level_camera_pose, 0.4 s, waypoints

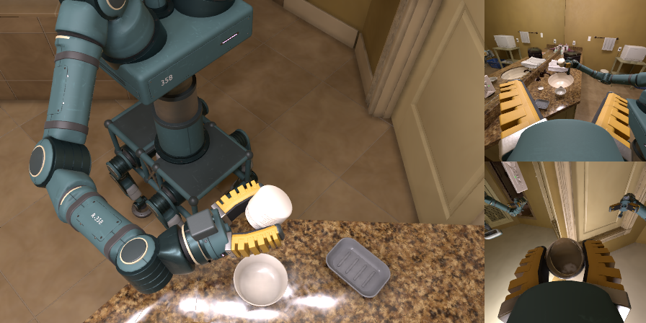R 45 574 306, 91 -27 30, -31 0 95, 49. L 308 421 739, -55 7 -83, -83 11 55, 87. Camera 890, 1 82 57, 100 -2 0
R511644326591473530469500595049 L577605435445507417417511555087

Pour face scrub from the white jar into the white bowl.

R511628326591473530469500595040
